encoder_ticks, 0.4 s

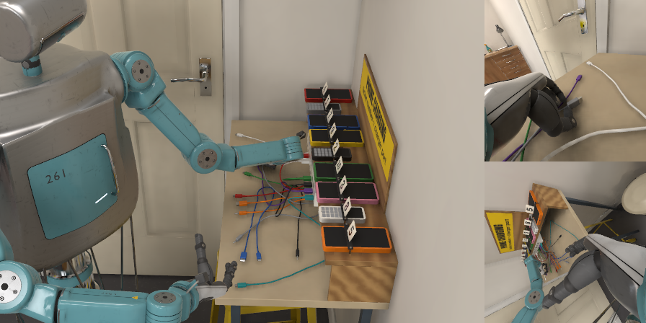R joints 55 7 -64 57 -60 63 -124, 433 125 201, -59 78 21, 35 48 -80, 96, tips 15 -12 123, 21 106 124, 4 106 125. L joints 22 21 66 57 -58 -97 140, 107 679 1, -24 40 -88, 94 32 -11, 7, tips 18 -31 107, 18 -63 108, 6 -43 75. Torso joints 416. Base. Camera 1093 -535 1072, -55 62 -56, 75 67 0
2670,2133,1319,2694,1370,2760,637,96,15,-12,123,21,106,124,4,106,125,2301,2286,2794,2700,1389,943,3645,7,18,-31,107,18,-63,108,6,-43,75,416,0,0,2048

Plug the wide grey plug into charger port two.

2670,2132,1319,2693,1370,2760,637,96,15,-12,123,21,106,124,4,106,125,2310,2304,2785,2640,1376,946,3670,9,17,-30,107,18,-64,108,6,-43,75,416,0,0,2048
